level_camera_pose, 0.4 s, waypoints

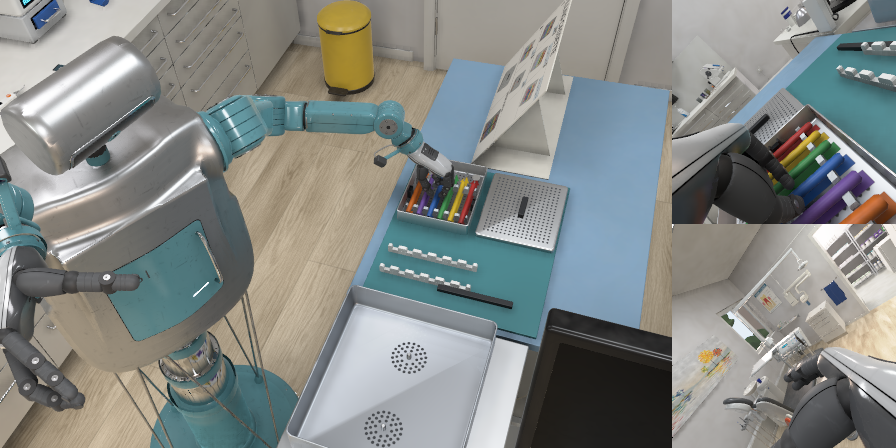R -270 527 344, 95 10 -30, -31 11 -94, 96, tips 15 -12 123, 21 106 124, 4 106 125. L 132 1192 1131, 5 100 -2, -94 5 34, 3, tips 15 -34 124, 16 -59 125, 6 -44 75. Base. Camera 1233, -7 75 66, 100 9 0
R432632336595510470469511406096t500500500i500500500m500500500 L533798533505600498406505534003t500500500i500500500m500500500 B500500500

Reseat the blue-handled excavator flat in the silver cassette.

L533792533505600498406505534003t500500501
